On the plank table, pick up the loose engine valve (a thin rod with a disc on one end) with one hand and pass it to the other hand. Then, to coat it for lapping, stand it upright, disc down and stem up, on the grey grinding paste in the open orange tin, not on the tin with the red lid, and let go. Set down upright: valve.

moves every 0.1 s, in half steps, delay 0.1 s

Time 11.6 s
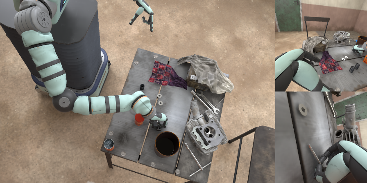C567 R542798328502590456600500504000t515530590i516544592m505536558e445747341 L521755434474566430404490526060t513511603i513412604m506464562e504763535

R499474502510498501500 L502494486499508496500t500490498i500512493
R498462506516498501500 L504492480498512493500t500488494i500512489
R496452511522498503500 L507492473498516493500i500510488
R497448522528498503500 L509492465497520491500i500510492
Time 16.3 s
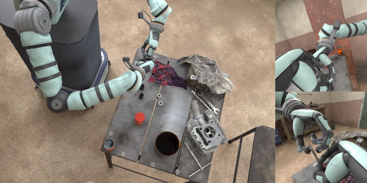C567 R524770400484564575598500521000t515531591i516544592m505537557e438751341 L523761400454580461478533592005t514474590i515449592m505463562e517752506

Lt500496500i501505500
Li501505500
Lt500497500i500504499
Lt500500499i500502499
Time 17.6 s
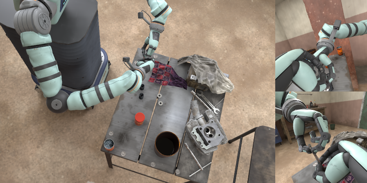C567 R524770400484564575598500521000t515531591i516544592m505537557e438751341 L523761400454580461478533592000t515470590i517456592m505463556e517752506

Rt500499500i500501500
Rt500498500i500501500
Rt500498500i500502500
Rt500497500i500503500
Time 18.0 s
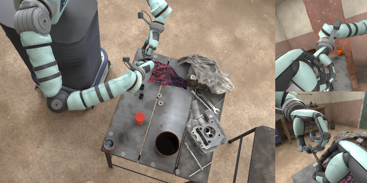C567 R524770400484564575598500521000t515529591i516545592m505537557e438751341 L523761400454580461478533592000t515469590i517456592m505463555e517752506

Rt500494500i499507500m500500501
Ri499508499m500500502
Rt500497500m500499504
Rm500500504
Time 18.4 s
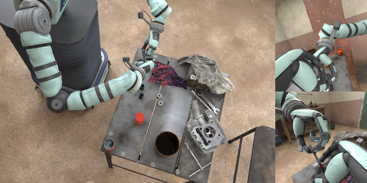C567 R524770400484564575598500521008t514524591i515553592m505537558e438751341 L523761400454580461478533592000t515470590i517456592m505463555e517752506

R500496500m500500503
R499488489500506500500m500500502
R499480479499512502500
R494476462497518501500 L493494496501498503500
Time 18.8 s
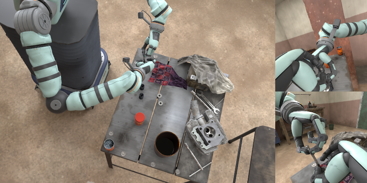C567 R524768398486564575598500518009t514524591i515555591m505536562e438751341 L523761400454580461478533592000t515470590i517456592m505463555e517752506

R486476447497522501500 L488490485505494504500
R472482432496530501500 L481486475509490505500
R459492421495534503500t500497500i500503500e421476476 L475484467513486506500
R448500415497534503500t499492500i499509500 L470480456516482508500
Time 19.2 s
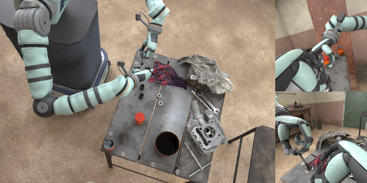C567 R521765384501566575600501498009t514524591i515555591m505536562e428745335 L520759395453580462472527592000t515470590i517456592m505463555e518750503

R441506415497534503500t498487500i498514500 L466478449518478510500
R437510416495532503500t498487504i498517505 L465478446520478511500
R437510416496530501500t499486507i499513507 L466476449520480511500e498470436
R437510416496528501500 L470480456516482508500e493474443
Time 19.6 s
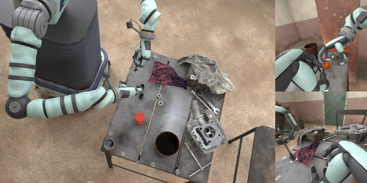C567 R508767365518568571596503473031t513510593i513571595m505536562e407738332 L513755384453582467457511589000t515470590i517456592m505463555e519743493

R437508416497528503500e424480513 L475484467513484506500
R439504417497528503500 L482486477509488505500
R440504415495530503500 L488490485505492504500
R443500412495530503500
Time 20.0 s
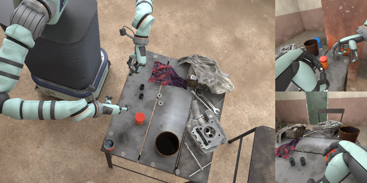C567 R495769346531570564588503453041t513503598i513576598m505536562e389732334 L508752377452582469447501585000t515469590i517456592m505463555e518737483

R446498408497530501500
R450496408497532501500
R452494408495534503500
R458496410495534503500
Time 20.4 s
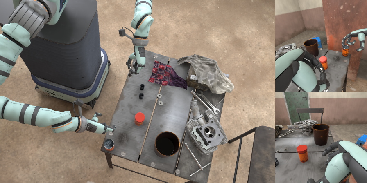C567 R485769325544572553575503434041t513503598i513576598m505536562e378729338 L508752376452582469446500584000t515470590i517456592m505463555e518737482

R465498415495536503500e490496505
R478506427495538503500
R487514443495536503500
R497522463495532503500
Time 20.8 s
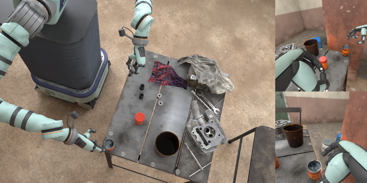C567 R479770307555575537554502416041t513503598i513576598m505536562e374727340 L508752376452582469446501584000t515470590i517456592m505463555e518737482

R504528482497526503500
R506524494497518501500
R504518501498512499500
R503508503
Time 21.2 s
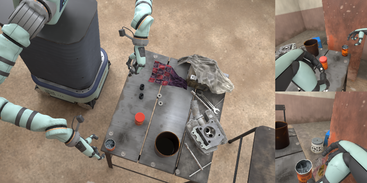C567 R480776302559576526539501408041t513503598i513576598m505536562e376733341 L508752376452582469446501584000t515469590i517456592m505463555e518737482

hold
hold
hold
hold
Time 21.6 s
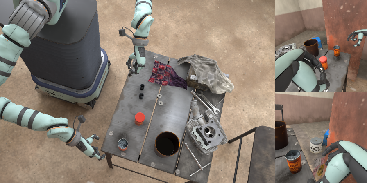C567 R480777302560576525538500408041t513503598i513576598m505536562e376735342 L508752376452582469446501584000t515469590i517456592m505463555e518737482

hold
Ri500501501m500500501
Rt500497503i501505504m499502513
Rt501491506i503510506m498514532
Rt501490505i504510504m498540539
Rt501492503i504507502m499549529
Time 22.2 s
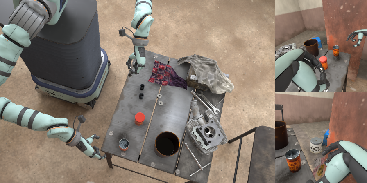C567 R480777302560576525538500408048t513499601i514582603m505538577e376735342 L508752376452582469446501584000t515470590i517456592m505463555e518737482

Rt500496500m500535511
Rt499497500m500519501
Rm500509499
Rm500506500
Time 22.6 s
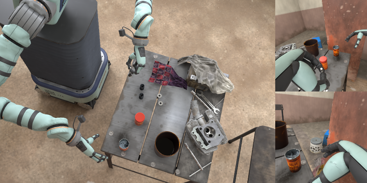C567 R480777302560576525538500408081t514491604i517589604m503583605e376735342 L508752376452582469446501584000t515470590i517456592m505463555e518737482

R501496503t500508501i500493501m500493500
R511494504t500514501i500487501m500487500
R525490502i500486500m500488500
R539492502t500509501i500490500
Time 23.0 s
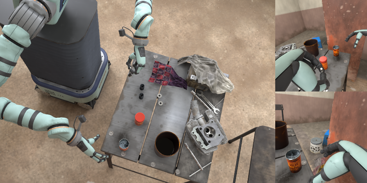C567 R481777303560576525538500408080t513492604i518585605m503585605e377736341 L508752376452582469446501584000t515470590i517456592m505463555e518737482

R549500506t500505499m500495500
R558510509499502502500t500503498m500495500
R559520511t500497500i500497500m500497500
R548526514498500499500t500499500i500499500
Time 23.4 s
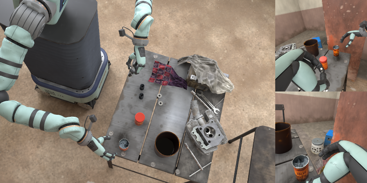C567 R492778303559577525538501407055t513506605i517572605m503573605e387740338 L508752376452582469446501584000t515470590i517456592m505463555e518737482

R534526513t500503500i500499500m500499500
R523520512t501511499i500495500m500497500
R516516509t501516499i500491500m500495500
R512514508t500499500i500502500m500501500
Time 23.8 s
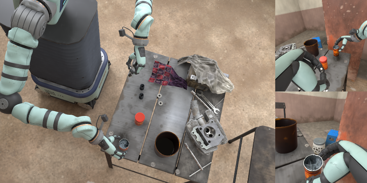C567 R500783305559577524538500407052t513506605i517570605m503572605e395747339 L508752376452582469446501584000t515470590i517456592m505463555e518737482

R509508505m500502500
R503502503
hold
hold
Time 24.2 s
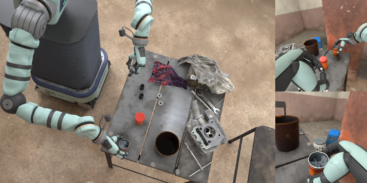C567 R503787306559577524538500407050t513509605i517571605m503571605e397750340 L508752376452582469446501584000t515470590i517456592m505463555e518737482

Rt500504500i500496500m500496500
Rt500505500m500495500
Ri500495500m500495500 Lt502496499m500499499
Rt500504500i500495500m500495500
Rt500504500i500495500m500495500
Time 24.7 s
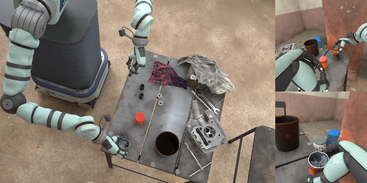C567 R503787306559577524538500407043t513511605i517567605m503567605e397750340 L508752376452582469446501584000t515469590i517456592m505463554e518737482

Rt500504500i500495500m500495500
Rt500504500i500495500m500495500
Rt500505500i500495500m500495500
Rt500505499i500497499m500499499
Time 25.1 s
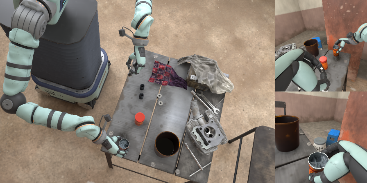C567 R503787306559577524538500407035t513515605i517563606m503563605e397750340 L508752376452582469446501584000t516469590i517456592m505462554e518737482

Rt500511498i500494499m500498499
Rt501518496i500491498m500496499
Rm500495499
Rt501513497m500494499
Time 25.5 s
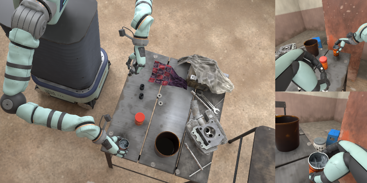C567 R503787306559577524538500407032t513516605i518561605m503562605e397750340 L508752376452582469446501584000t516469590i517456592m505462554e518737482

Rt501511498
hold
hold
R499482504
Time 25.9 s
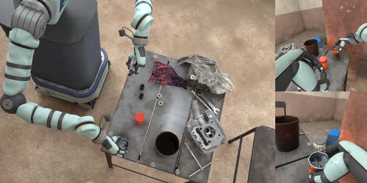C567 R503786306559577524538500407032t513516605i518560605m503561605e397750340 L508752376452582469446501584000t516469590i517456592m505462554e518737482

R496468505500496500500
R494452513499492502500
R489442526499490502500
R483444551499486502500t500514497
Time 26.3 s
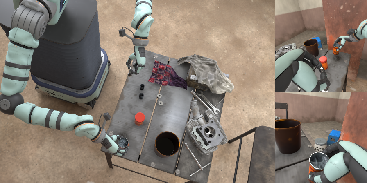C567 R503781307558577526540500409032t514516605i518560605m503561605e395746338 L508752376452582469446501584000t516469590i517456592m505462554e518737482

R479456575499482502500t500516496i499491498
R481474591499482502500t500517496i499490498m501494498
R485492598500482500500
R490504600500482500500m501493498
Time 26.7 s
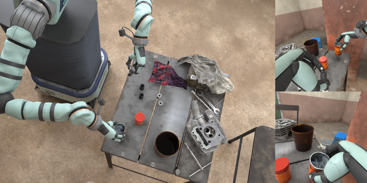C567 R499772322554578531551500414031t513517604i518560605m503561605e389740337 L508752376452582469446501584000t516469590i517456592m505462554e518737482

R497512600499484502500
R505514601499484502500
R514512599499482502500
R521510597501482503500
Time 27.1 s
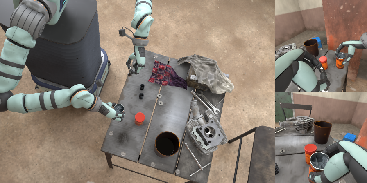C567 R498775344549579537561500420031t513517604i517560605m503561605e388746341 L508752376452582469446501584000t516469590i517456592m505462554e518737482

R526508595502482501500
R531500586500482500500 Lt500497499
R532492576499482502500
R526486561499484502500
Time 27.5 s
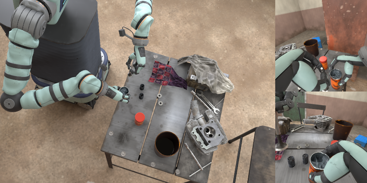C567 R504778364543580543571500429031t513517604i517560605m504561605e397754343 L508752376452582469446501584000t516469590i517456592m505462554e518737481

R520482547499486502500
R512482535500490500500
R505484525500492500500
hold
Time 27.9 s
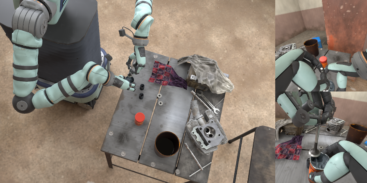C567 R508775374537580546577501436031t513517604i517560605m504561605e406756342 L508752376452582469446501584000t516469590i517456592m505462554e518737481

R499494504
R499496502
hold
hold
L496500501501500498500
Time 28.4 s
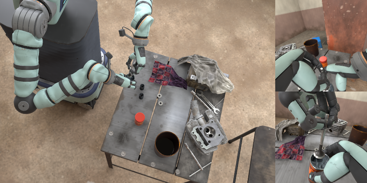C567 R509774377536580547579501438031t513517604i517560605m504561605e407755342 L508752376452582469446501584000t516469590i517456592m505462554e518737481

L496504499
L496506499501500498500
L498508499
L497508501
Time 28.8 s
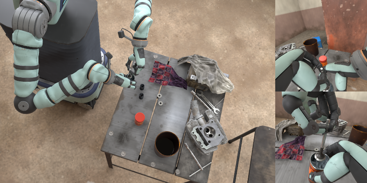C567 R509774376536580547579501438031t513517604i517560605m504561605e407755342 L507754375453583470446501584000t516469590i517456592m505462554e517737481

L497506503
L497506503
L499508502499500497500
L499508502
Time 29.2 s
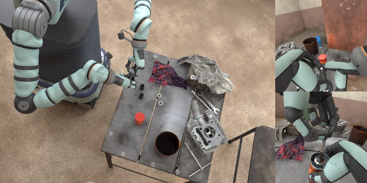C567 R509774376536580547579501438031t513517604i517560605m504561605e407755342 L507756375453583469446501584000t516469590i517456592m505462554e517738481

L497506503500500500500
L497504503
hold
L499500502
